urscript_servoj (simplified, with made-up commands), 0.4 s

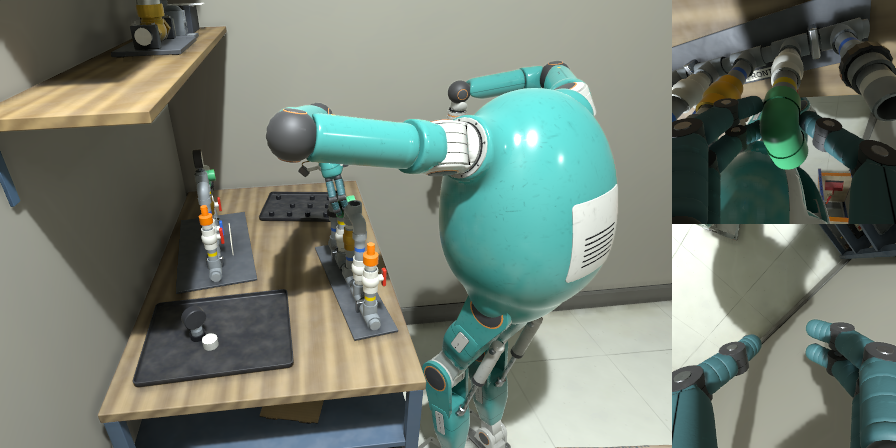R joints 76 74 -70 117 89 -82 42, 405 -250 144, 1 0 -100, 95 31 1, 37, tips 0 -28 145, 12 26 146, -12 26 147. L joints 71 100 -64 130 -67 81 6, 274 313 200, -21 -15 -97, 77 -64 -7, 27, tips 0 21 144, 12 -25 146, -12 -21 146. Torso joints 482. Base. Camera -591 939 745, 72 -50 -49, -58 -81 -3
right: servoj([1.3294, 1.2837, -1.2141, 2.0356, 1.5455, -1.4296, 0.7361])
right: rq_move(179)
right: set_thumb([0.000, -0.028, 0.145])
right: set_index([0.012, 0.026, 0.146])
right: set_middle([-0.012, 0.026, 0.147])
left: servoj([1.2356, 1.7458, -1.1198, 2.2690, -1.1653, 1.4122, 0.1058])
left: rq_move(200)
left: set_thumb([0.000, 0.021, 0.144])
left: set_index([0.012, -0.025, 0.146])
left: set_middle([-0.012, -0.021, 0.146])
set_torso([0.482])
set_base([0.000, 0.000, 0.0000])

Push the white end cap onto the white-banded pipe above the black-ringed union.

right: servoj([1.3280, 1.2826, -1.2151, 2.0338, 1.5452, -1.4288, 0.7348])
right: set_index([0.012, 0.027, 0.147])
right: set_middle([-0.012, 0.027, 0.147])
left: servoj([1.2864, 1.7540, -1.0773, 2.2568, -1.1078, 1.4800, 0.1191])
left: rq_move(158)
left: set_thumb([0.000, 0.033, 0.145])
left: set_index([0.012, -0.032, 0.147])
left: set_middle([-0.012, -0.032, 0.147])
set_base([0.000, 0.000, 0.0001])
